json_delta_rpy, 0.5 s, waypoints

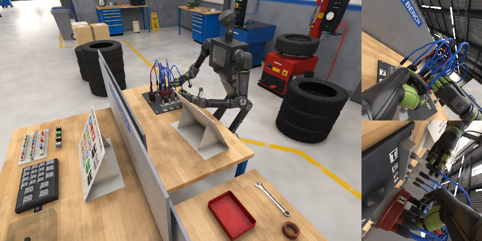R 501 -92 979, 92 -38 -10, 39 92 3, 18, tips 15 30 124, 24 63 125, 7 63 125, -10 40 66, -21 39 59. L 456 27 957, -17 -98 -3, -98 17 -9, 8, tips 16 -35 124, 24 -57 125, 6 -58 126, -10 -43 56, -22 -42 51. Base. Camera 1115 1296 1708, -37 -72 -59, -89 46 0

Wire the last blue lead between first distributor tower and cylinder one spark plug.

{"right": {"position": {"x": -0.3, "y": 0.1, "z": 0.2}, "thumb": {"thumb_x": -0.4, "thumb_y": -0.4, "thumb_z": 0.2}, "index": {"index_x": 0.0, "index_y": -0.1, "index_z": 0.0}, "middle": {"middle_x": 0.4, "middle_y": 0.3, "middle_z": 0.2}, "ring": {"ring_x": 0.0, "ring_y": 0.0, "ring_z": 0.2}, "little": {"little_x": 0.2, "little_y": 0.0, "little_z": 0.6}}, "left": {"position": {"x": -0.2, "y": -0.4, "z": -0.2}, "rotation": {"roll": -0.1, "pitch": 0.4, "yaw": -0.1}, "grip": 0.19, "thumb": {"thumb_x": -1.1, "thumb_y": 4.2, "thumb_z": 0.0}, "index": {"index_x": -0.6, "index_y": -6.4, "index_z": 0.3}, "middle": {"middle_x": 0.3, "middle_y": -5.1, "middle_z": 0.0}, "ring": {"ring_x": 0.1, "ring_y": 2.0, "ring_z": 7.1}, "little": {"little_x": 1.1, "little_y": 2.7, "little_z": 7.7}}, "base": {"forward": 0.0, "left": 0.2, "turn_left": 0.0}}
